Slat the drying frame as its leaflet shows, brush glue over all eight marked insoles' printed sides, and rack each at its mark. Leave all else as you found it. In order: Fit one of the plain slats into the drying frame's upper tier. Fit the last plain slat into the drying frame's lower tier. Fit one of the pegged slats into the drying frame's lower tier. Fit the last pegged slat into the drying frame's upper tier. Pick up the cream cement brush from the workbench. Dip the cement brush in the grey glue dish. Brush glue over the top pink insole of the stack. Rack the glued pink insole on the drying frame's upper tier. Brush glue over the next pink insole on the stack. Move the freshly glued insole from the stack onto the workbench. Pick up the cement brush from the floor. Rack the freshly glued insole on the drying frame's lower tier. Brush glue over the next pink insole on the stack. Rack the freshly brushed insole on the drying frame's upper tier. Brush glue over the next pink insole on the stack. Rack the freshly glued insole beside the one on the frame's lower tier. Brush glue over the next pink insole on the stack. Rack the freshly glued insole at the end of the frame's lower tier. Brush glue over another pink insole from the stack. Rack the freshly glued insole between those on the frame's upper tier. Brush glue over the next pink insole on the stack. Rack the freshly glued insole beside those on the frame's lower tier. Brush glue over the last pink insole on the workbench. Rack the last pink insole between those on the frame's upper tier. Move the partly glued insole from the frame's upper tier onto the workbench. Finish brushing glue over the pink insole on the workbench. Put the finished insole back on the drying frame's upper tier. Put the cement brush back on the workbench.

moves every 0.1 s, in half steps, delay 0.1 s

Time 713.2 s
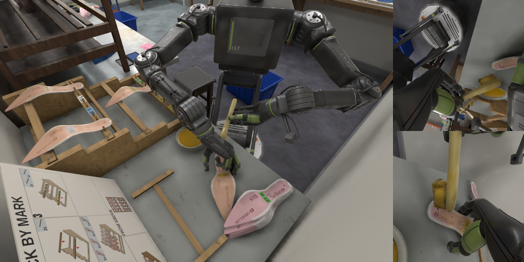C548 R515643334489591459598503479064t513509624i521588625m504588625r490540566l478539560e455594418 L529620369404523518471416455003t512461623i521444627m504442626r488443621l472435610e635601380

hold
hold
hold
hold
hold
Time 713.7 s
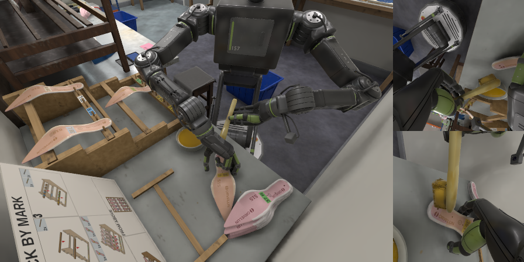C548 R515643334489591459598503479064t513509624i521588625m504588625r490540566l478539560e455594418 L529620369404523518471416455003t512461623i521444627m504442626r488443621l472435610e635601380

hold
hold
hold
hold
hold
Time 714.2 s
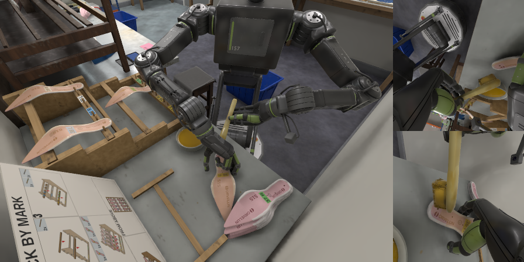C548 R515643334489591459598503479064t513509624i521588625m504588625r490540566l478539560e455594418 L529620369404523518471416455003t512461623i521444627m504442626r488443621l472435610e635601380

hold
hold
hold
hold
hold
